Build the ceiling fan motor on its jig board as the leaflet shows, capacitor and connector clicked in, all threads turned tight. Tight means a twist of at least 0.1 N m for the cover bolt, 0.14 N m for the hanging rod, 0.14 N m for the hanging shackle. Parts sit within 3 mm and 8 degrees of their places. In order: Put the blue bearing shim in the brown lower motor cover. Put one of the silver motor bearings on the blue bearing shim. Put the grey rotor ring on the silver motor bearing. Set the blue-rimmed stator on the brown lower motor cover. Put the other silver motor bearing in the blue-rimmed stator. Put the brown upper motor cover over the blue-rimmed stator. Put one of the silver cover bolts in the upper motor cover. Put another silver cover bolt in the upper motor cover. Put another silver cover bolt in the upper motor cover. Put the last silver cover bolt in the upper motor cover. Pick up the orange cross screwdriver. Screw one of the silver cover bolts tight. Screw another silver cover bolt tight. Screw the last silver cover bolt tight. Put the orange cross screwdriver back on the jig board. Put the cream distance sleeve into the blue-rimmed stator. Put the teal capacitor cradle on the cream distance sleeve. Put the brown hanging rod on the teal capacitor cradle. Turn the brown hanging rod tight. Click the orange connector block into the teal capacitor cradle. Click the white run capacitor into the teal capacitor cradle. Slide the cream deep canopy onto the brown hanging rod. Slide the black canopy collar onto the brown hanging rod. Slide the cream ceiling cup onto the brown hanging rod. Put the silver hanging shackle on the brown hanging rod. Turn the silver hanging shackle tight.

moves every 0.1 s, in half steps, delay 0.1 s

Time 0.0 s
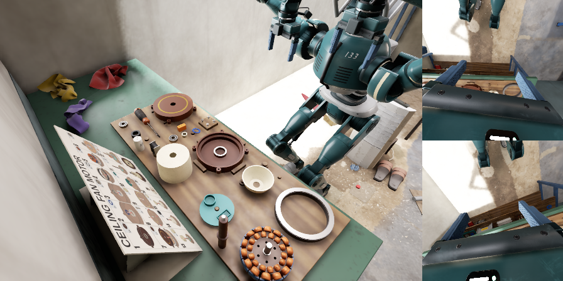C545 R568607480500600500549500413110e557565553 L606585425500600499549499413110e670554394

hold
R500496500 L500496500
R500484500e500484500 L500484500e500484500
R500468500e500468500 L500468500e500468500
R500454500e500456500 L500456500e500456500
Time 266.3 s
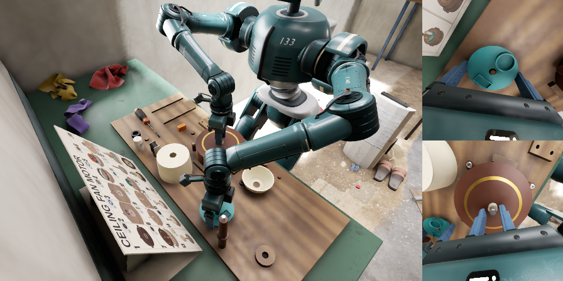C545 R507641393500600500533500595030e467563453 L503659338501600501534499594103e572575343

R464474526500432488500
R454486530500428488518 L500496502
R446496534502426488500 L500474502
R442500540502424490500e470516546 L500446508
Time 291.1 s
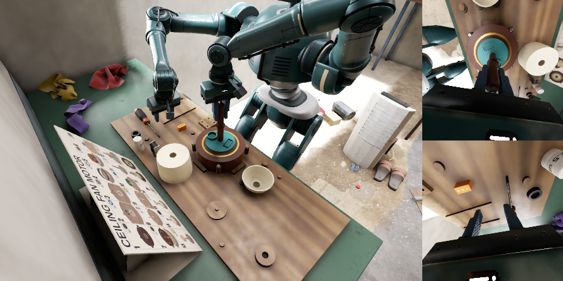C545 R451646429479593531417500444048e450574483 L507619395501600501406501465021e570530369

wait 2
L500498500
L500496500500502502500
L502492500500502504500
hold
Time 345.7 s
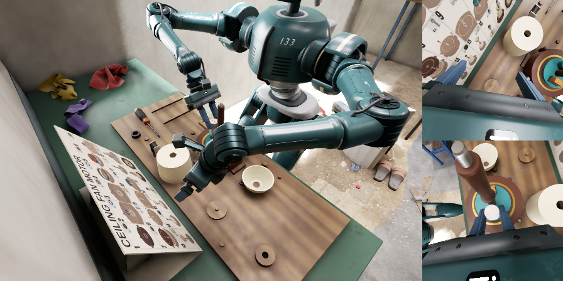C545 R502632399536582455423499436028e449572490 L486626341460588523550500587110e583575339

R500506500
hold
hold
hold
R500512500
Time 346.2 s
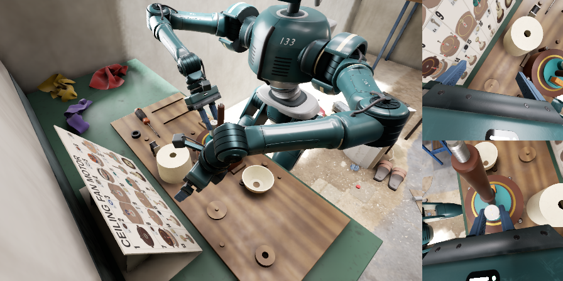C545 R502633399536582455423499436028e449573489 L486626341460588523550500587110e583575339

R500522500
R500528500
R500532500
R500528500
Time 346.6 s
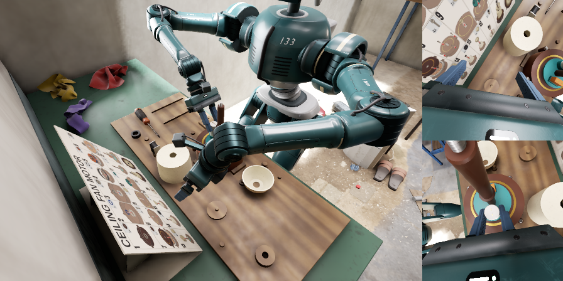C545 R502635399537581454423499436029e449574489 L486626341460588523550500587110e583575339

R500524500
hold
hold
R500512500506500502507e502492490
R500502500e504486490
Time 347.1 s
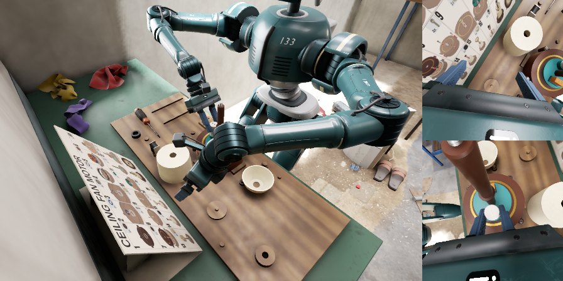C545 R502635399537581454423498436029e448575490 L486626341460588523550500587110e583575339

R502496498
R500492500
hold
R500494498498500500500
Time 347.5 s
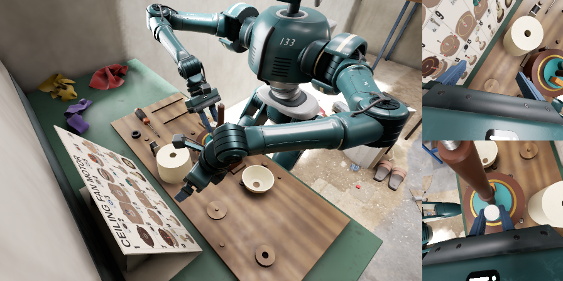C545 R502635399536582456423500436029e449573489 L486626341460588523550500587110e583575339

hold
hold
hold
R500498500498500500511
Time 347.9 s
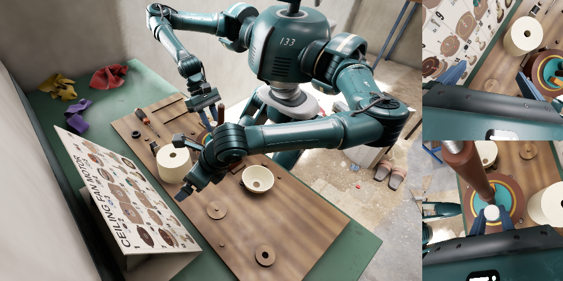C545 R502635399536582456423499436029e449573489 L486626341460588523550500587110e583575339

hold
hold
hold
R500488500 L496498510
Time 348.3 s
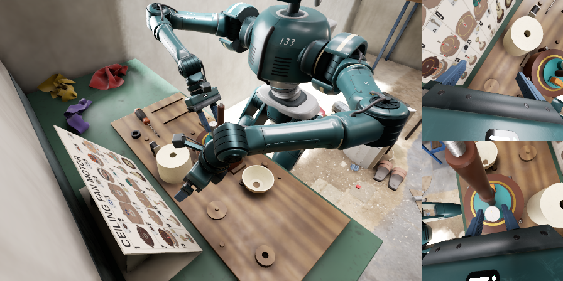C545 R502634399536582455423499436040e449573489 L486626341460588523550500587110e583575339

R500464500 L486494528
R482450506506500504500 L474496550
R448456514514500510500 L463506572
R416478523518500514507 L457516584
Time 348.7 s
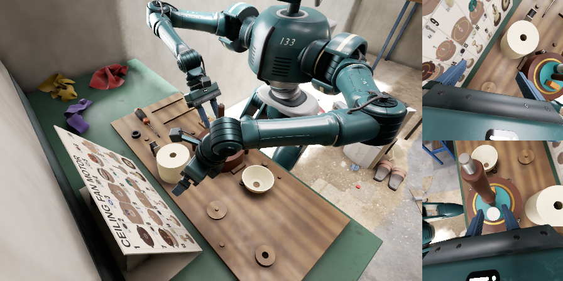C545 R501628399535583456423499436040e449570490 L483625346460588523550500587110e581574340

R398504525518500514500 L455524588
R394522527518500514500 L455528588e452498518
R392532527516500514500 L455532586e448498522
R396534525516500514500 L463530572e456502520
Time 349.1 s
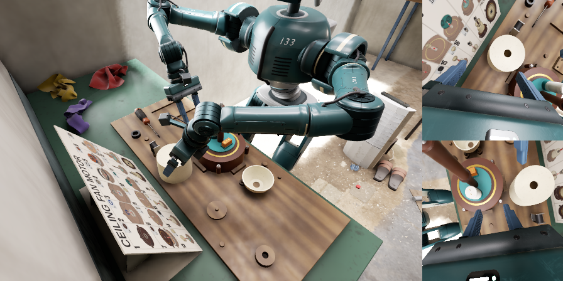C545 R481627404527591468423500436047e449569495 L474630364460589523550500587110e571574343

R394538525516500514500 L472530554e466506516
R396538523514500512500 L484522530
R396540525514500512500 L494512512
R396542525516500514500e500508488 L498502504
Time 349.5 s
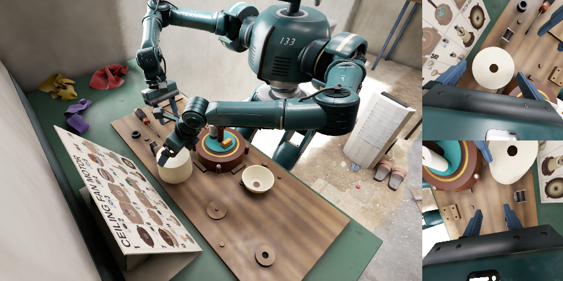C545 R459635410518596478424500436047e448571496 L468636376460589523550500587110e563575347

R398542525516500514500e500508480
R398544525516500514500e500512478
R400546525516500514500
R414544521516500514500
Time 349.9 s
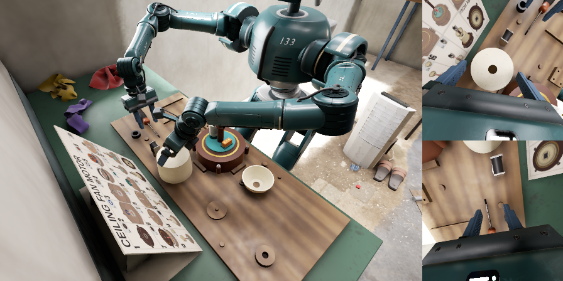C545 R438644415510599489424501436047e448574493 L468636377460589523550500587110e563575347

R436538516514502514500
R460526510510500512500
R482512504
hold
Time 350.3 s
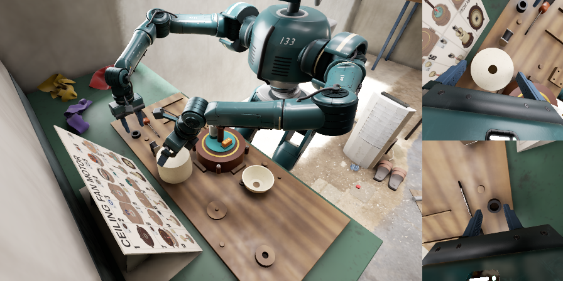C545 R424652419501600499423501436047e448577487 L468636377460589523550500587110e563575347

hold
hold
L498510504
L498520506
L498524506
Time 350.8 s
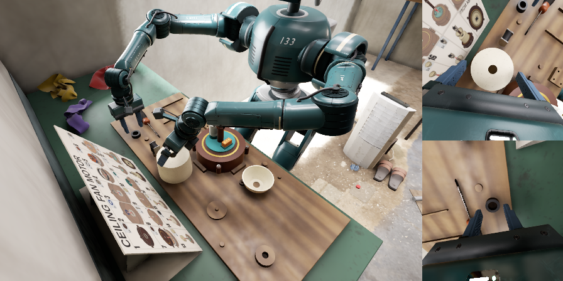C545 R423652419500600500424500435047e449577487 L468637377460588523550500587110e563575347

L500520502
L500518500
L500516500
L500514500
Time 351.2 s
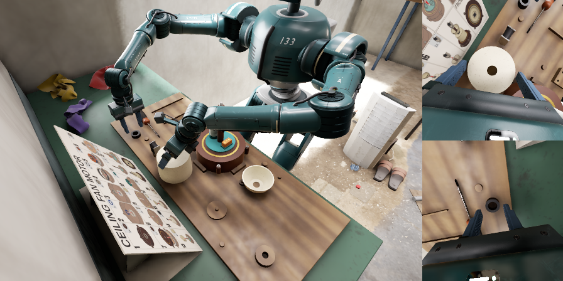C545 R423652419500600500424500435047e449577487 L468641378460588523550500587110e562577347

L500514500
hold
hold
hold
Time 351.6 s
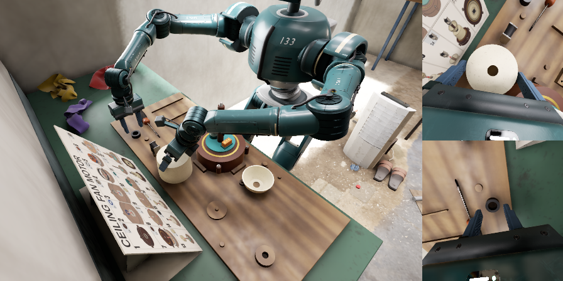C545 R423652419500600500424500435047e449577487 L468644377460589523550500587110e562579347

L500500500500502500492
hold
L500500500500500500500
hold
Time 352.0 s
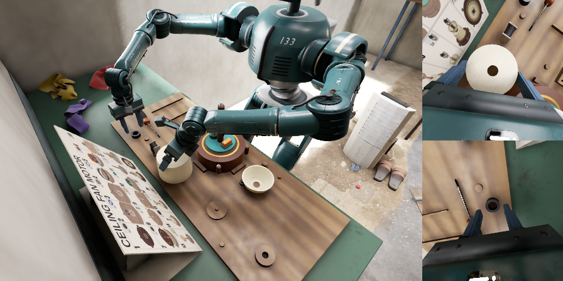C545 R423652419500600500424500435047e449577487 L468644377460588524550500586106e562579347

L500500500500500500495
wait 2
L500472500
L502442502
L508408506
L518394510
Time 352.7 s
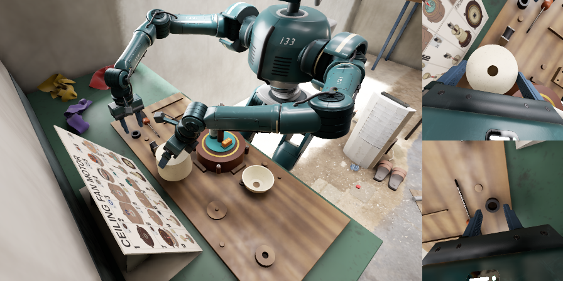C545 R423652419500600500424500435047e449577487 L468638377460589523550500586106e563576347

L528386512
L534388516502500500500e534440500
L538392518
L542392520
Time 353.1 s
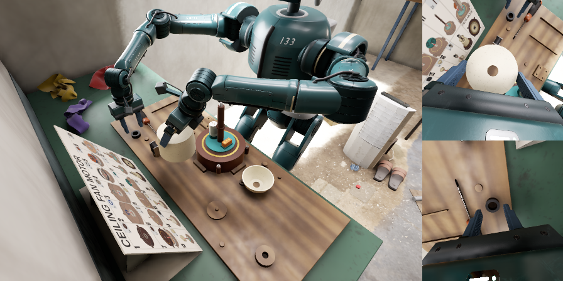C545 R423652419500600500424500435047e449577487 L473616380460588523550500587106e568565346

L546396522
L548396522
L552396524
L556400526
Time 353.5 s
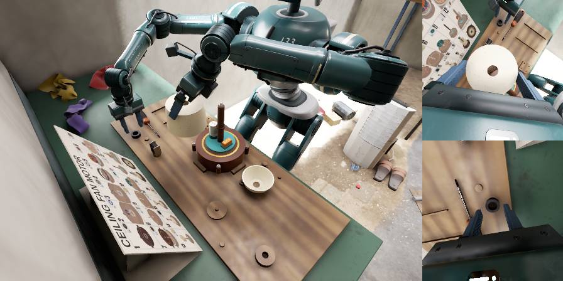C545 R423652419500600500424500435047e449577487 L483594384460588523550500587106e576555347

L560404528e544458510
L566412530e548460510
L576440533502500502500e556474504
L578478533
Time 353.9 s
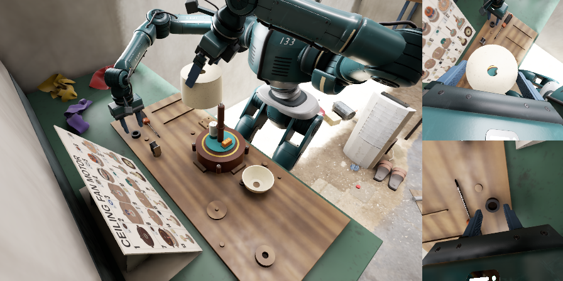C545 R423652419500600500424500435047e449577487 L495574389460588523550500587106e585546349

L556536526
L528586514
L508614504
L502612500e506536482
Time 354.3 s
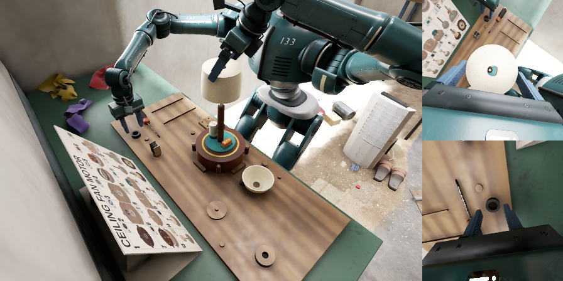C545 R423652419500600500424500435047e449577487 L507579394459588523550500587106e595548346

L500596500
L500570500
L500538500
hold
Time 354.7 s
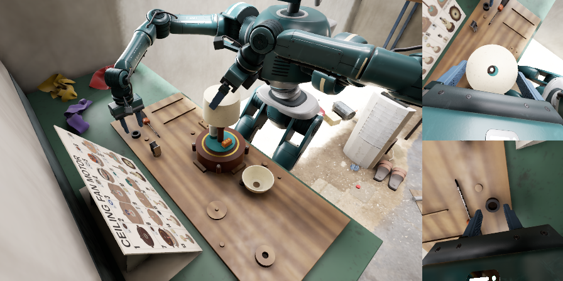C545 R423652419500600500424500435047e449577487 L507599395459588524550500587106e595555343

hold
hold
hold
L498508502498500498500
L498518502496500496500
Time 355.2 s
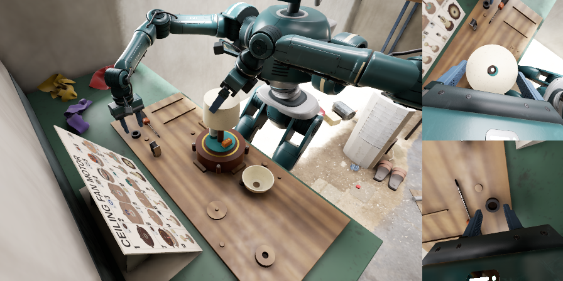C545 R423652419500600500424500435047e449577487 L508601395459588524550500587106e595556343

L498524502
L500522500
L500516500
L500516500
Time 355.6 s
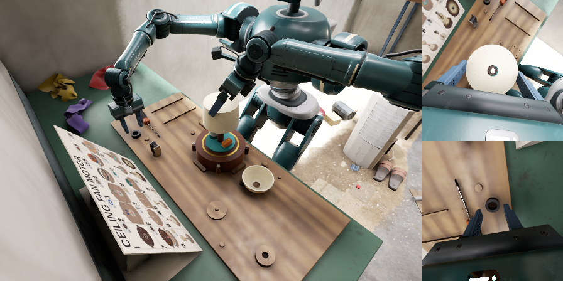C545 R423652419500600500424500435047e449577487 L507605395461589522550500587106e593556343

L500534500
L500554500
L500564500e494518494
L500566500
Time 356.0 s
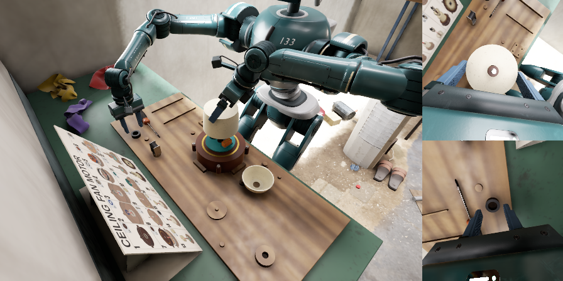C545 R423652419500600500424500435047e449577487 L507612395460589522550500587106e593559342

L500564500
L500560500
L500542500
L500522500
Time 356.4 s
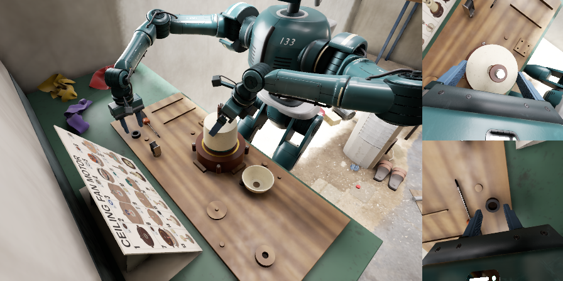C545 R423652419500600500424500435047e449577487 L507625395460589523550500587106e591564340

hold
hold
hold
L500500500
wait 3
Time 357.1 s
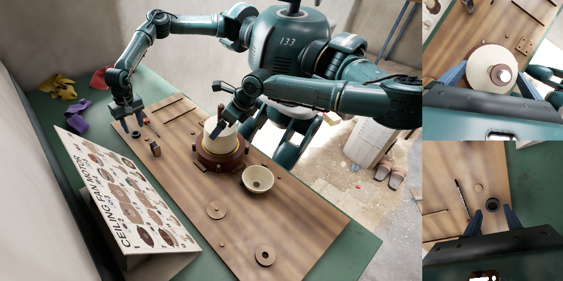C545 R423652419500600500424500435047e449577487 L507628395460589523550500587106e590565340

L500500500500500500510
hold
R500508500
R500528500500502502500
R498540500
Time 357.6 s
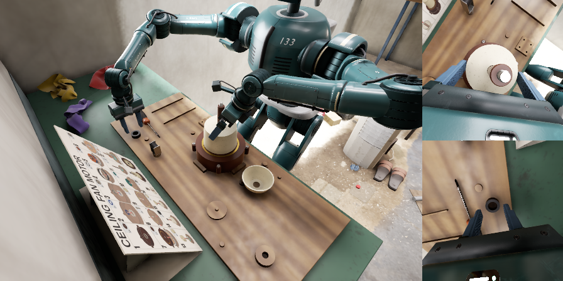C545 R423652419500600500424500435047e448578487 L507628395460589523550500587110e590565340

R498534500
R498520500
hold
hold
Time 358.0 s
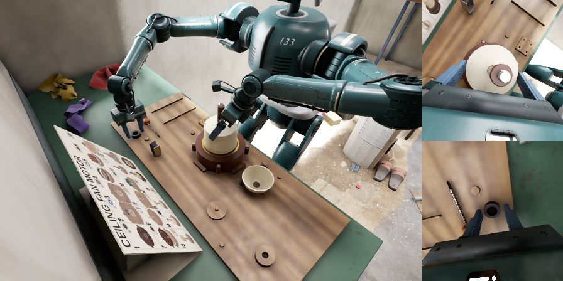C545 R423659419499600500423499436047e448581486 L507628395460589523550500587110e590565340

R502500500500500500484
hold
hold
hold
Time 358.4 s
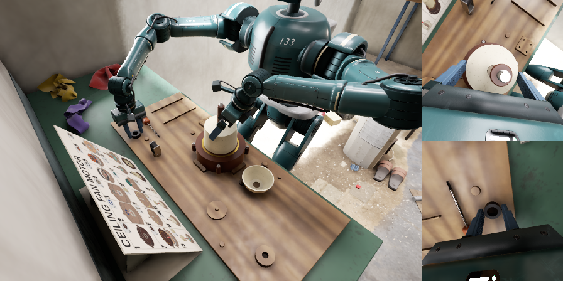C545 R423659419499600500423499436035e448581486 L507628395460589523550500587110e590565340

hold
hold
R512480496 L504478496498500498500
R526460492 L512458486496500494500
R550440486 L536462458492500486500
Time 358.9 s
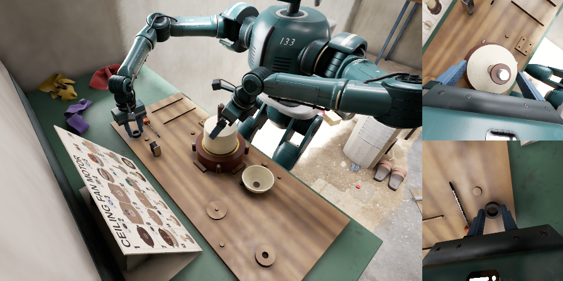C545 R425657418499600500423499436035e448580486 L508625394461590522550501587110e591564340

R568436481 L561486430488500478500
R578432477 L573508415488500476500
R580434475 L575524413488500476500e560508498
R580436475 L573534413488500476500
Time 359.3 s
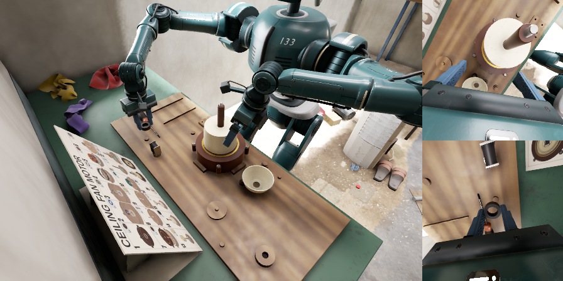C545 R439643414499600500423499436035e449573487 L520623380474596515550500587110e601563340

R582436475 L573538413488500476500
R584436477502498498500e516458478 L573544415488500476500
R582436477e520454474 L569544421486500478500
R582438475e520460472 L556542436488500480500
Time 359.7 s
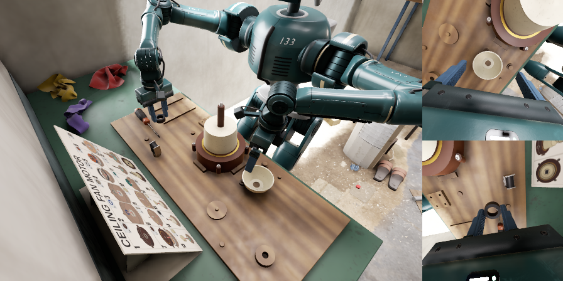C545 R456630409499600500423500436035e452564484 L535631362490599506550499587110e612567340

R584438475 L538534456490500482500
R584438475 L520522478
R582438475 L508508492496500496500
R584440475
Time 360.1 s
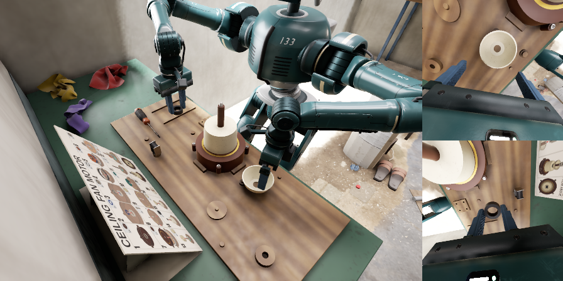C545 R473617404500600500423500436035e456556478 L542636354500600501550500587110e615569340

R586440475
R586440473
R584440473e546460460
R584444473
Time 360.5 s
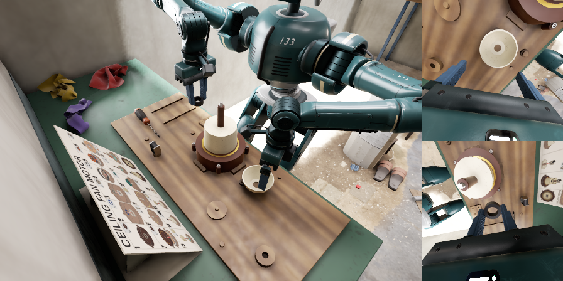C545 R491604398500600500423500436035e463549470 L542636354500600500550500587110e615569340

R582448475
R562474482
R538498490
R516508496
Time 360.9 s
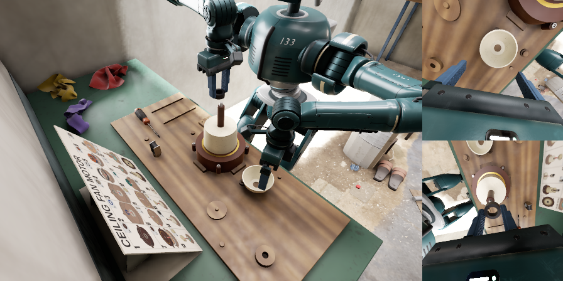C545 R505596394499600500423500436035e472542462 L542636354500600500550500587110e615570340

hold
hold
hold
R500510500
R500520498
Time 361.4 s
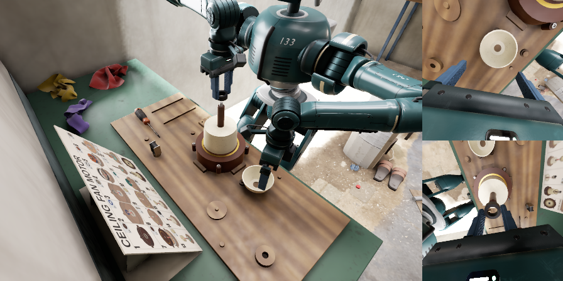C545 R507597394500600500423500436035e473543461 L542636354500600500550500587110e615570340

R498526498
R498526500
R500520500
R500518500
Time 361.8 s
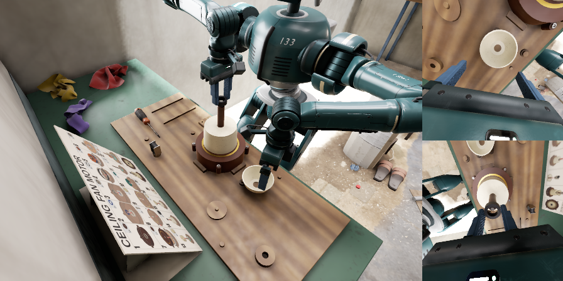C545 R506602394500600500423500436035e472544460 L542636354500600500550500587110e615570340

R500532500
R500550500
R500560500
R500562500
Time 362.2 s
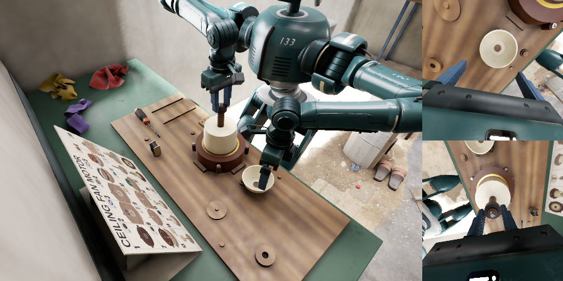C545 R507610394500600500423500436035e471547459 L542636354500600500550500587110e615570340

R500562500e496518490
R500560500
R500540500
R500520500
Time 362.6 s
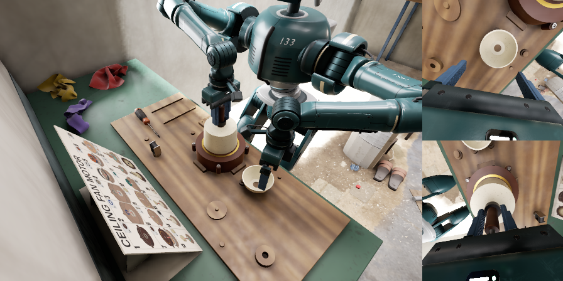C545 R507622394500600500423500436035e469552457 L542636354500600500550500587110e615570340

hold
R500502500
hold
hold
R500500500500500500510
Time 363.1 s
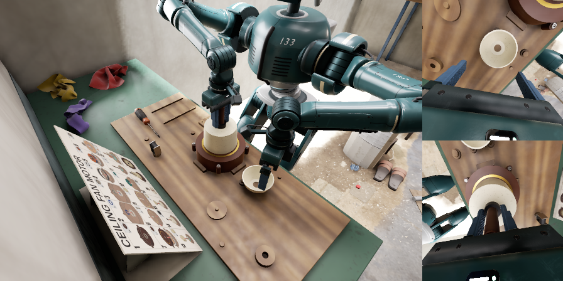C545 R507624394500600500423500436035e469553457 L542636354500600500550500587110e615570340

R500500500500500500509
hold
hold
R500494500 L498502502
R500470500 L488518512
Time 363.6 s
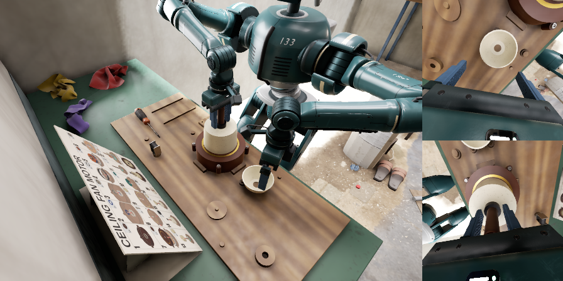C545 R507624394500600500423500436044e469553457 L542636354500600500550500587110e615570340

R500442500 L478536524
R500410500 L476546528e456500494
R498392500500496500500 L478546524
R484402500500478500500 L488530514
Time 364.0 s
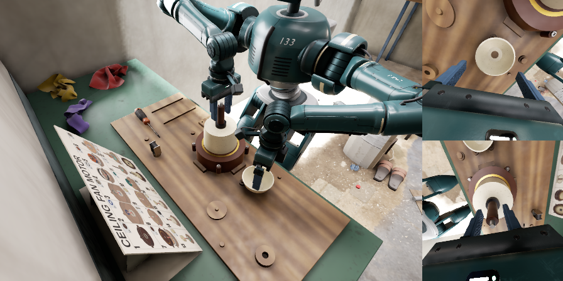C545 R507613393500600500423500436044e470549459 L538643358500600500550500587110e609570339

R464438500500458500503
R432490499500440500500
R408538499500430500500
R396568499500428500500e454556520 L498500500
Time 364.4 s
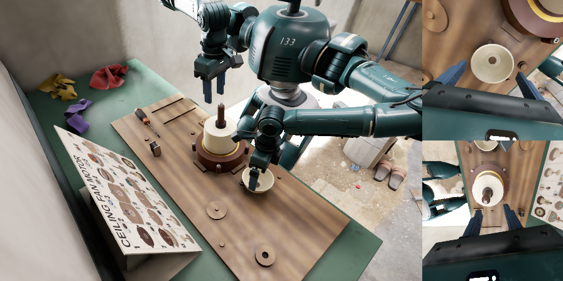C545 R499599393500600499443499418047e469547462 L537646360500600500550500587110e606571338

R396578499500432502500e460554520
R400582499500434502500e466554518
R400582499500434500500
R402584499498436500500
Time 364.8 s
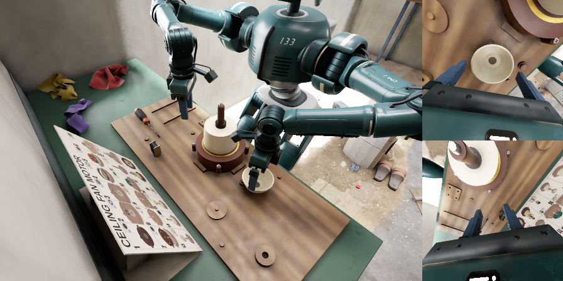C545 R478615393500600500490500401047e460559466 L537646360500600500550500587110e606571338

R404584499498436500500
R408586499498434502500
R414586499500432502500
R436568498500442502500
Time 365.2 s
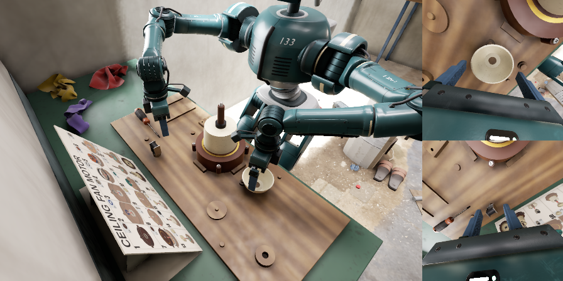C545 R458632393501600500536500407047e455572468 L536646360500600500550500587110e606571338

R462544498498456502500
R484520498498474502500
R494508500
R500500500500500500500
